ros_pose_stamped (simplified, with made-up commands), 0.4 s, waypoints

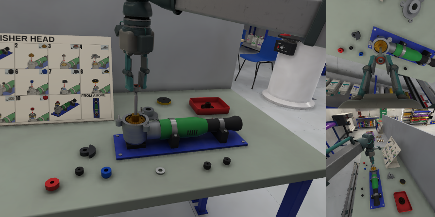R 762 -562 198, 0 0 -100, -92 -39 0, 25. Base. Camera 846 -4 403, -25 -86 -44, -97 25 7
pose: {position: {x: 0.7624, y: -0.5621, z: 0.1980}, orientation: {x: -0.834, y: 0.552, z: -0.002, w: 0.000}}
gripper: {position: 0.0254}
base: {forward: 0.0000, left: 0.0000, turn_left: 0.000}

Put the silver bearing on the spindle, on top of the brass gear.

pose: {position: {x: 0.7624, y: -0.5620, z: 0.1727}, orientation: {x: -0.834, y: 0.552, z: -0.002, w: 0.000}}
gripper: {position: 0.0226}
base: {forward: -0.0002, left: 0.0000, turn_left: 0.000}
